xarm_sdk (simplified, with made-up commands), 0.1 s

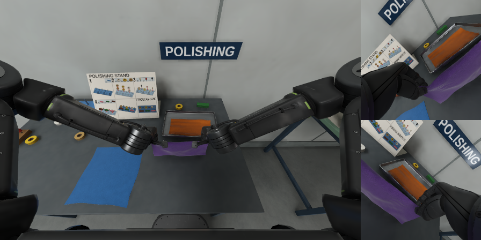R 424 -108 155, 2 0 -100, 100 2 2, 0, tips 13 34 103, 17 47 104, 3 47 104, -11 43 102, -24 45 92. L 422 115 155, 2 -1 -100, -100 -2 -2, 2, tips 12 -33 104, 19 -44 106, 4 -51 104, -11 -42 103, -23 -43 92. Base. Head 0 48. Camera 132 1 625, 67 0 -74, 0 -100 0
right.set_servo_cartesian([424.5, -108.1, 154.8, 179.1, 0.0, 91.3])
right.set_gripper_position(2)
right.move_thumb(13.0, 34.5, 102.8)
right.move_index(17.1, 47.2, 104.4)
right.move_middle(3.3, 47.3, 104.5)
right.move_ring(-10.5, 43.2, 102.3)
right.move_little(-23.6, 44.7, 91.9)
left.set_servo_cartesian([422.2, 115.1, 155.4, -179.1, -0.3, -88.9])
left.set_gripper_position(16)
left.move_thumb(12.4, -33.3, 104.2)
left.move_index(19.1, -43.5, 106.0)
left.move_middle(3.6, -51.3, 104.0)
left.move_ring(-10.9, -41.9, 102.6)
left.move_little(-23.1, -43.0, 92.0)
base.move(0.0, 0.0, 0.0)
head.move(-0.1, 48.0)

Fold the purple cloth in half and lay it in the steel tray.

right.set_servo_cartesian([458.0, -123.1, 168.8, 176.1, 0.1, 90.3])
right.set_gripper_position(0)
right.move_thumb(14.2, 40.8, 100.9)
right.move_index(17.7, 43.3, 103.7)
right.move_middle(3.5, 46.0, 103.8)
right.move_ring(-10.5, 43.1, 102.3)
right.move_little(-23.5, 44.7, 91.9)
left.set_servo_cartesian([457.7, 100.4, 168.6, -176.2, -0.4, -90.0])
left.set_gripper_position(0)
left.move_thumb(14.1, -44.6, 100.2)
left.move_index(16.4, -33.2, 101.8)
left.move_middle(3.5, -51.8, 104.0)
left.move_ring(-10.9, -42.7, 102.6)
left.move_little(-22.9, -43.8, 92.0)
base.move(0.0, -0.1, 0.0)
